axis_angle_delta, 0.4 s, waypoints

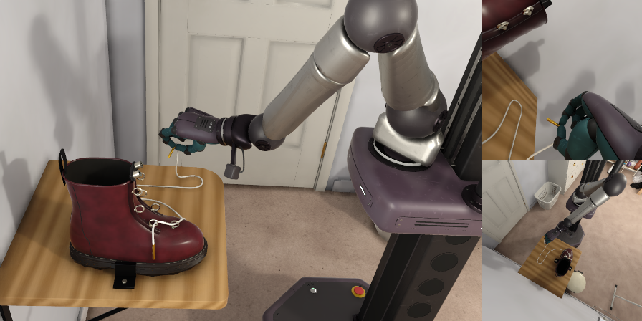R 550 -66 134, 43 -45 -78, 86 -6 51, 0, tips 18 38 106, 19 53 108, 6 44 64, -10 42 57, -22 42 51. Base. Camera 506 815 748, -10 -80 -59, -99 5 11

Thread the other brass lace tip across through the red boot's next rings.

position: -2.8 6.3 2.2; rotation: -0.39 0.17 0.90 39.9; thumb: 0.0 0.3 -0.2; index: 0.1 -0.4 -0.2; middle: 0.0 0.0 0.0; ring: 0.0 0.0 0.0; little: 0.1 0.0 0.0
base: 0.0 0.0 0.0
